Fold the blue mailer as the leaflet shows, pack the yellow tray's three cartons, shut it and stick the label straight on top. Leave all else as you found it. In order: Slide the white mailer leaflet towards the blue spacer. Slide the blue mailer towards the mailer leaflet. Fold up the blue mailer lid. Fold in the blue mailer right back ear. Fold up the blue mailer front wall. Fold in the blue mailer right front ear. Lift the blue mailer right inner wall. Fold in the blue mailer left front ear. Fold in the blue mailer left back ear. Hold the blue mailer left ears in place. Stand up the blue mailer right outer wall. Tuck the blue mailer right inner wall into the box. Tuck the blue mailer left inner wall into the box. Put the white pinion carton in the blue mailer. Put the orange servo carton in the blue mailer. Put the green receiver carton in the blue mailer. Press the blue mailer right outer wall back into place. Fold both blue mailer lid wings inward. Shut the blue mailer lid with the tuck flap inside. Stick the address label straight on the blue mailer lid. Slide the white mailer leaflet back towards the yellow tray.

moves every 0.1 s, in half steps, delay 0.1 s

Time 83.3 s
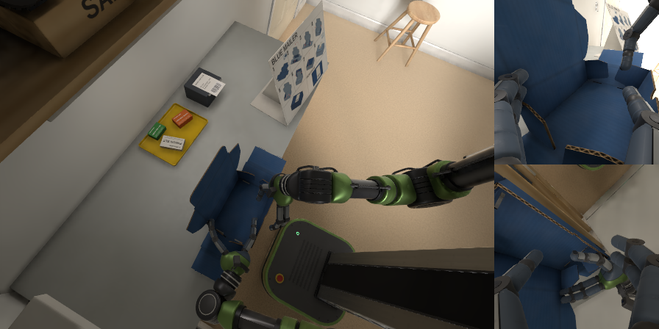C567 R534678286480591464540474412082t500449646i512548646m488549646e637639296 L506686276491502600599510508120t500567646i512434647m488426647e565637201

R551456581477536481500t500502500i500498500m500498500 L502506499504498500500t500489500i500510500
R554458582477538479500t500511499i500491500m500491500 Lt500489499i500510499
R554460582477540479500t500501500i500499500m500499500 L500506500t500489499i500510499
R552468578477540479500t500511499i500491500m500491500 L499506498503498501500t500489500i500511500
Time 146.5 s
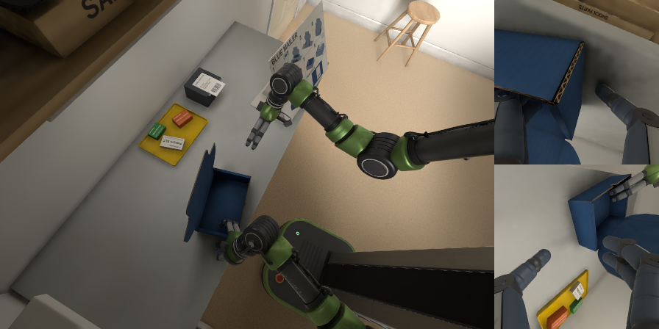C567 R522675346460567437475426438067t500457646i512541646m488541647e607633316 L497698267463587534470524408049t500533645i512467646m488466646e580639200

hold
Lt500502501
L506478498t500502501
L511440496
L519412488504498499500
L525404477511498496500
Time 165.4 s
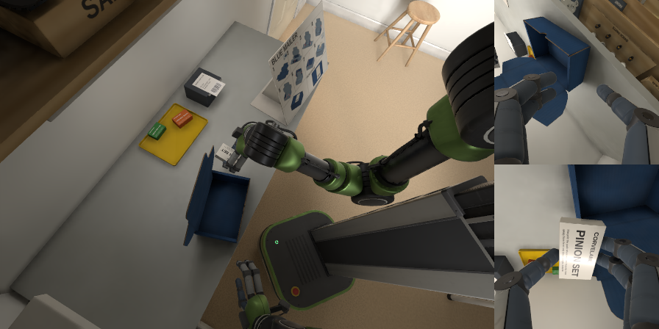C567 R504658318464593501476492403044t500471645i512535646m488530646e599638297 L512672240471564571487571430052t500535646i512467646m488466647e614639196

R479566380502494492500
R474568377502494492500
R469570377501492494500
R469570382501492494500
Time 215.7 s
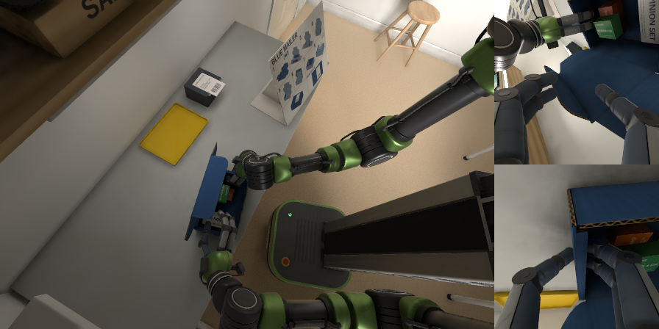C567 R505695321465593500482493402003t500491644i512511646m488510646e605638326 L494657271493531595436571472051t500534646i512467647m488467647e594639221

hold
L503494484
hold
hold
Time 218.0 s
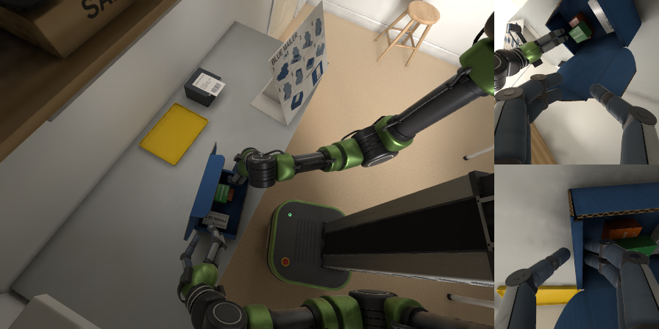C567 R507688321465594499483493402021t500481645i512519646m488519647e607638326 L486654263501555584417547470034t500525645i512475646m488475646e584638221

R481426536496458506500 L462492499464524529500
R475434540497454508500 L462492501464524529500i500499500
R473436542497452508500 L462490501464524531500
R477438540495450510500 L464490501464524531500
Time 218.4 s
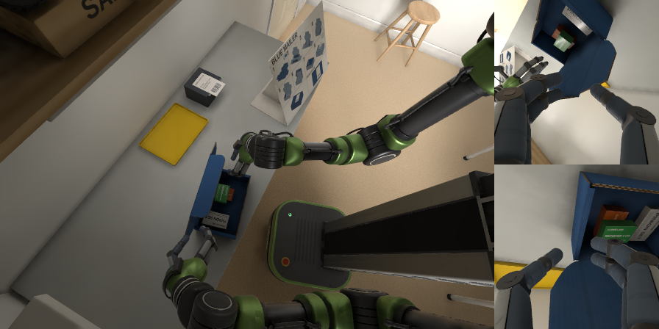C567 R504674325464592489506491401036t500473645i512526646m488526647e609639328 L480653263501571570407526475036t500527646i512474647m488474647e576636223

R477438540493452513500 L466490501466524529500
R479440538491452517500 L476494500475518520500
R479442538491452517500
R478446534491452517500
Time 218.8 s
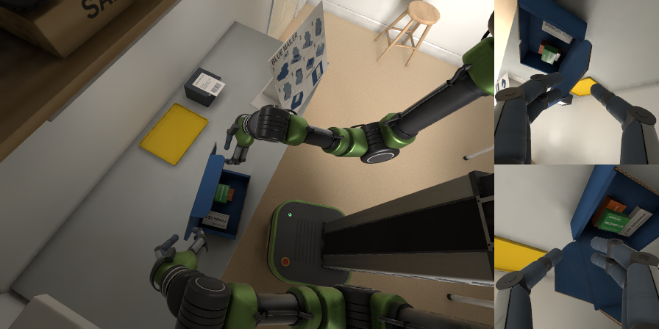C567 R501666330463590477529488405036t500473645i512526646m488526647e609639329 L475652262499581558402510483036t500527646i512474647m488474647e573635224

R478448530491452517500 L500500498498500502500
R478454524493452515500
R477460518497452514500
R475466514499452512500
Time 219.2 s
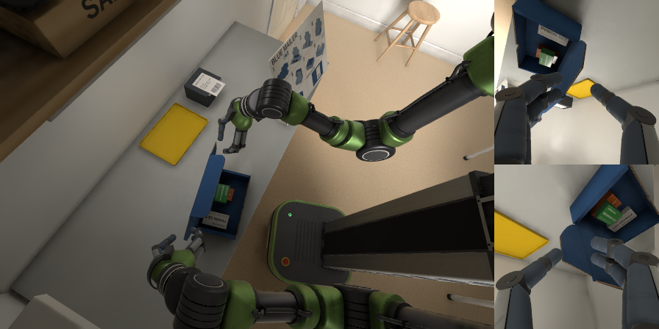C567 R497658335464586463554487417036t500473645i512526646m488526647e607639331 L474652262498583556402508485036t500527646i512474647m488474647e573635224

R475474508501452510500
R472476506501450510500
R474480504501452508500
R482484501500464506500
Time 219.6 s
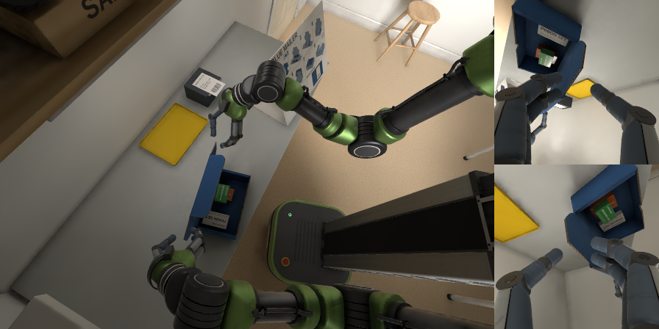C567 R493654336470584454574490433036t500473645i512526646m488526647e602638333 L474652262498583556402508484036t500527646i512474647m488474647e573635224

R490490501
hold
L504498500
hold
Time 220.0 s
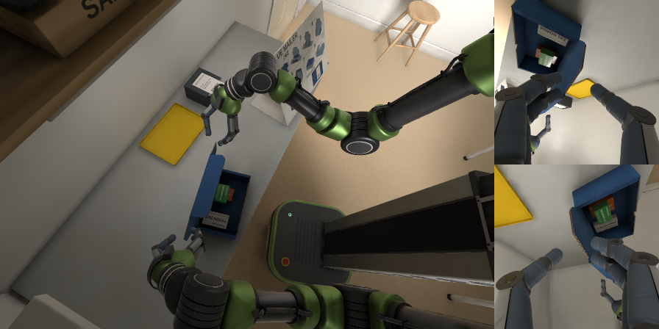C567 R490652336475583450584492446036t500473645i512526646m488526647e597637335 L474652262498583556402508484036t500527646i512474647m488474647e573635224

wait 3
R502500500
R504500498 L504498500
hold
hold
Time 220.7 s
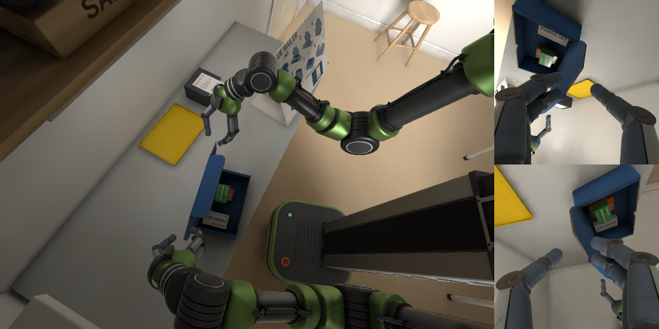C567 R490652336475583450584492446036t500473645i512526646m488526647e597637335 L474652262498583556402508484036t500527646i512474647m488474647e573635224

hold
hold
R501522490 L505520508
R498544478 L509542515
R498562470500500502500 L512562523500500502500
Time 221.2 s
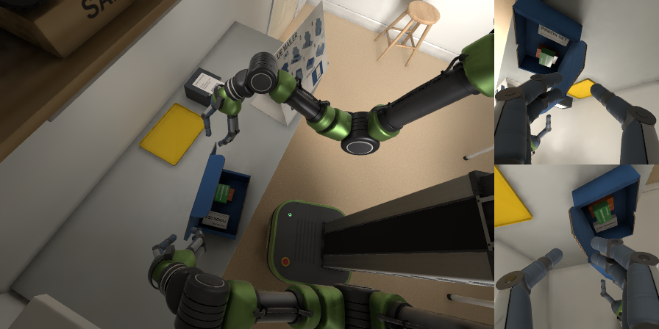C567 R491652336475583450584492446036t500473645i512526646m488526647e597637335 L474652262498583556402508484036t500527646i512474647m488474647e573635224

R498564468 L512566525
R500550476 L509550519
hold
hold
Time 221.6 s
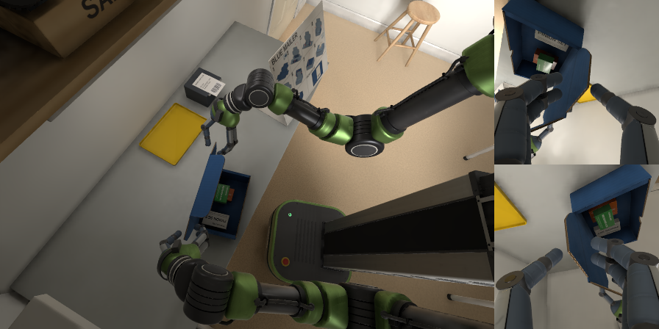C567 R490662331475583450584493446036t500473645i512526646m488526647e601637333 L476663266497583556401507484036t500527646i512474647m488474647e578636224

hold
hold
hold
R502498500500498498500t500504501i500496501m500495500 L502498500500502498500t500494500i500505500m500505500
L500498500500504498500
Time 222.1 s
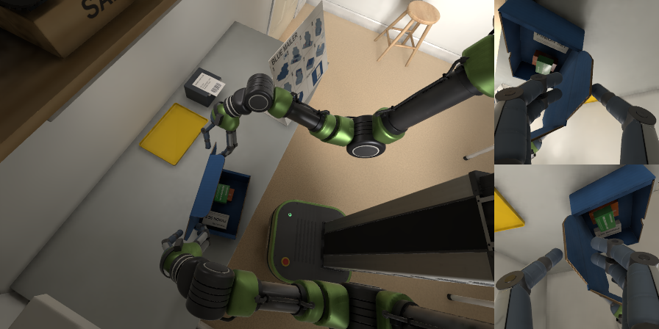C567 R490663331474583450584493446036t500473645i512526646m488526647e601638333 L476663266497583556401507484036t500527646i512474647m488474647e578637224

R500498500498496496500t500504500i500496500m500495500 L500498500500506496500i500505500m500505500
R500498500498496496500t500506500i500494500m500495500 L500498500500508496500t500494500i500505500m500505500
R500498500498496494500t500506500i500494500m500495500 L500498500500508494500t500494500i500505500m500505500
R500498500498496494500t500505500m500495500 L500498500500508494500t500494500i500505500m500505500
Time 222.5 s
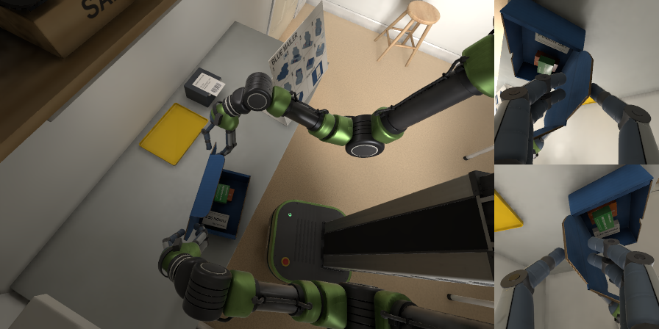C567 R490663331477583449585491447024t500479646i512521647m488520647e599637334 L476663267500583556401509488022t500519646i512480647m488480647e576636225

R500498500498496494500t500506500i500494500m500495500 L500498500500506494500t500494500i500505500m500505500
Rt500506500i500494500m500495500 L500498500502504494500t500494500i500505500m500505500
R510500495494510498500t500506500i500494500m500495500 L508498499506490496500t500494500i500505500m500505500
R518500493488526501500t500506500i500494500m500494500 L518500499510476497500t500500499i500505500m500505500
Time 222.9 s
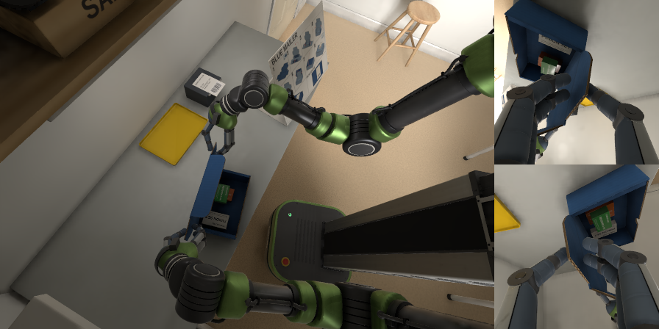C567 R490663331480583447585488449011t500486646i512514647m488514647e598637334 L475663267505583556401512491010t500513646i512486647m488486647e573635225

R523500488486538503500t500506500i500494500m500494500 L526500500514462497500i500505500m500505500
R527500486484544505500t500501500i500494500m500499500 L530500502516456499500i500505500m500500499
R525502484486546505500t500500499i500494499 L530502504514452499500i500505500m500499500
R523502482486548505500t500511495i500494497m500491496 L527502506514452499500i500505500
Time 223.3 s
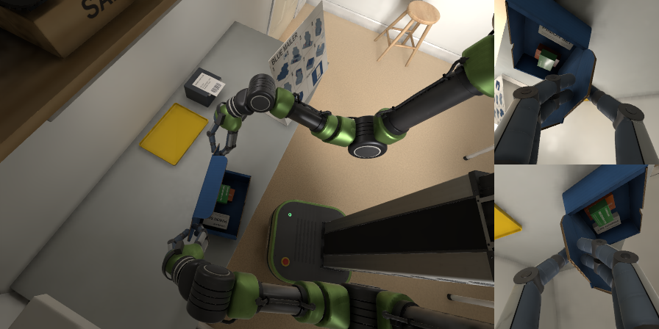C567 R492663329469579447574485435005t500488647i512508647m488512648e606638332 L478663267495578562405515473008t500515645i512491647m488489646e582638224

R519502481488550503500t500521490i500488494m500483493 L525502510512452497500t500491497i500506497m500508498
R516502479488550503500t500528485i500484491m500477490 L525502510512452497500t500482492i500511494m500516494
R514502479488550505500t500525486i500487493m500476489 L523502512512452499500t500475487i500516491m500521491
R514502477488550507500i500487492m500478489 L523502514514450501500i500512493m500519491
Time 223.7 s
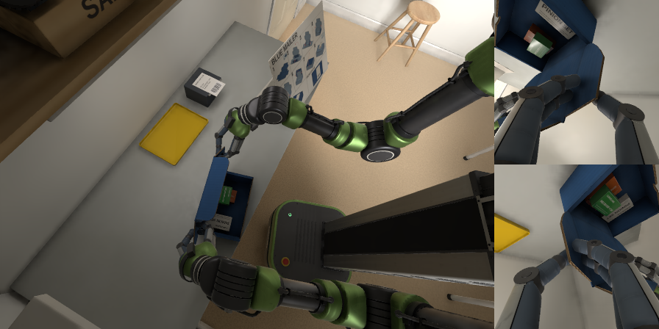C567 R495664327456575451558482421000t500492645i512503645m488511647e613639331 L481664268482575563413518454002t500513645i512498644m488490646e589639223

R512502477489548509500t500523487i500486492 L521502516514450501500m500519491
R510502475489548509500 L519502519514452503500i500511494
R506502475489548509500 L518502521514452503500m500517492
R506502475489548511500 L516502521514452505500i500512494m500516492
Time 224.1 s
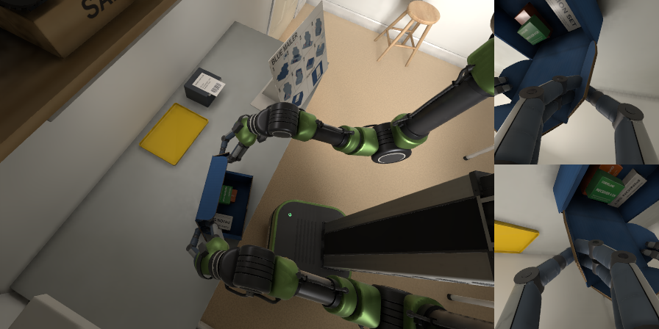C567 R496664325442571460536479409000t500492644i512504644m488509647e620639330 L484664269465571561428521434000t500510643i512499643m488493646e597639222

R504502476489548513500t500522488i500483491m500482491 L516502521514452505500
R506502475491548513500 L516502521513452507500
R506502475491546515500i500481489 L518504521513454511500
R508504475493542519500 L519506519513458515500t500480490i500513493
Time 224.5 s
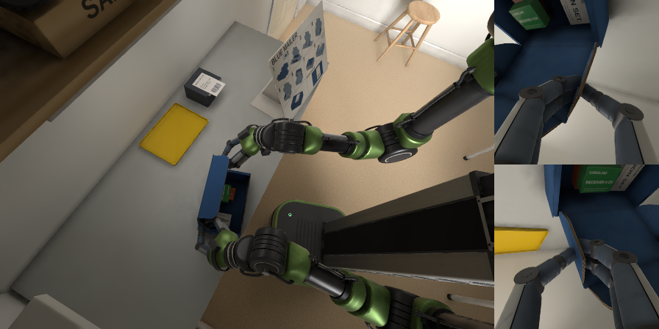C567 R497665322429566474513475404000t500493644i512506645m488507646e623639330 L486664271448566554447525419000t500510643i512498644m488493646e602639220

R516512477498532528500 L525512514516468525500
R524518476503522538500 L531518510515478535500
R533524480505510546500t500521489i500479489m500484492 L538526505515488543500i500515491
R537530479508504550500 L540532501514496547500
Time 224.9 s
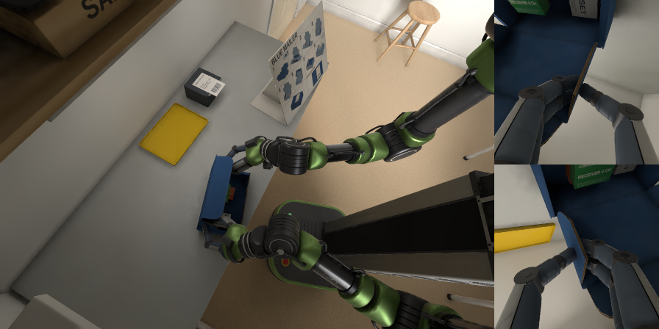C567 R499666320418556488496474404000t500493644i512507646m488507646e627639332 L488666273431555546461526412000t500510643i512498644m488494646e607639217

R537534483510498551500 L540538499514500549500
R537540483510496551500i500478488m500485492 L538544499512504549500
R535546485512494549500 L538552497512506549500
R535552485514490547500 L536558497509510545500
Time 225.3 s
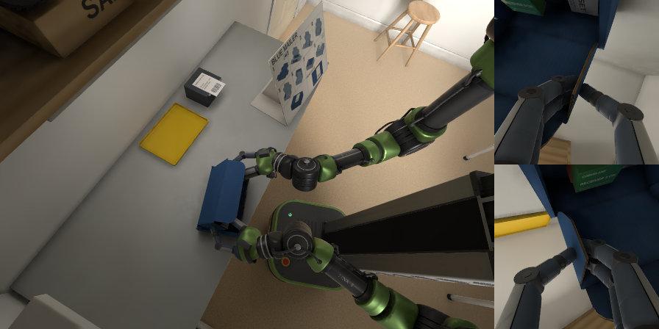C567 R505671318405530493500479402000t500493644i512507646m488506646e637637337 L495670272417530547457521412000t500510643i512497644m488494645e616637208

R531554490517482535500 L534562493501518536500t500481491i500516491
R528554496522474520500i500477486 L527560492490524527500
R520542501529470506500 L517550489475528516500
R514528505534472497500 L509538489469528510500t500482491i500518489m500514493
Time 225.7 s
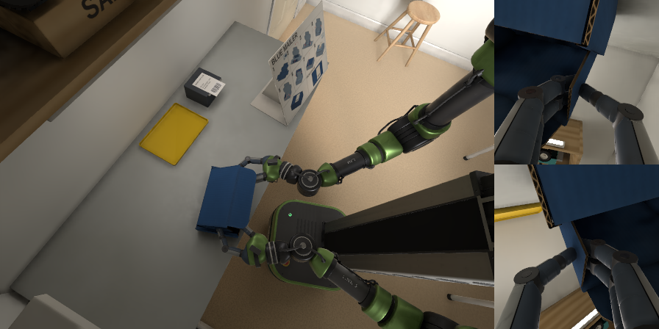C567 R509678317402513487512489401000t500493644i512508646m488506646e640636339 L499677271417512554447511416000t500510643i512496645m488494645e619636207

R508516503528478494500 L505524490472522504500
Lt500483492i500521487m500513494
Rt500520490i500476485m500486493 L502514496
hold
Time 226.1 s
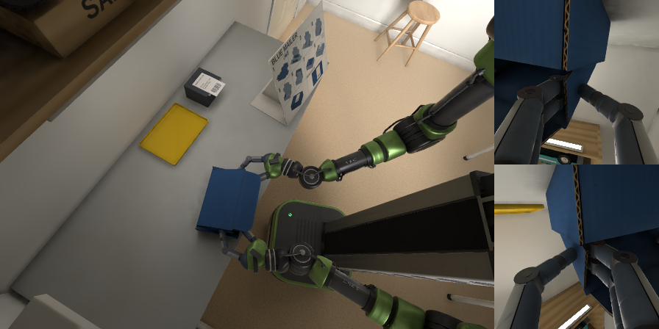C567 R511681318404517479522501402000t500493644i512508646m488507646e643636338 L500680270422516561438499422000t500509643i512494646m488495645e621636208

Li500523486
hold
Rt500519490i500475484 Lt500488495i500518490m500509496
Lt500496499i500506497m500503499
Lt500501500i500499500m500499500
Lt500502500i500498500m500498500
Lt500503500i500497500m500497500
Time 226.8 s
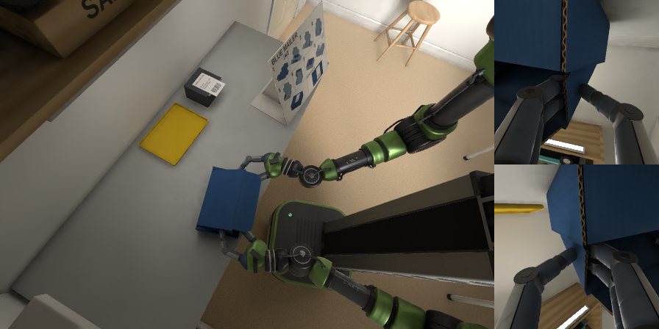C567 R511681318404517478522502403000t500493644i512507646m488507646e643636338 L500680270423517561438498422000t500510643i512493646m488494645e621636208

Rt500518491i500474483 Lt500503500i500496500m500496500
Lt500514501i500484500m500485501
Lt500527501i500479500m500477501
Lt500532501i500471500m500472501
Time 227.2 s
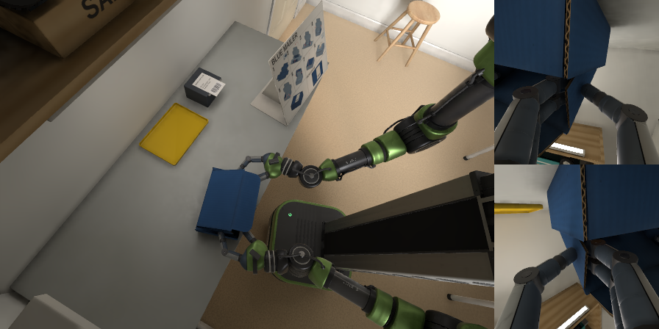C567 R511681318404517478522502403000t500493644i512508646m488507646e643636338 L500681269423518561437498422011t500516644i512488646m488489645e621636208

Lt500530501i500471500m500470501
Lt500523501i500472500m500472501
Lt500512500m500480500
Rt500518492i500473482m500486494 Lt500505500
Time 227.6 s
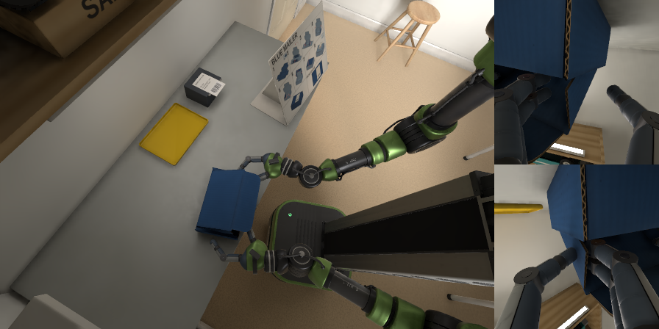C567 R511681318404517478522502403000t500493644i512508646m488507646e643636338 L500681270423518561437498422086t500554646i512451647m488451647e621636208

hold
hold
hold
L504500496
L523500480
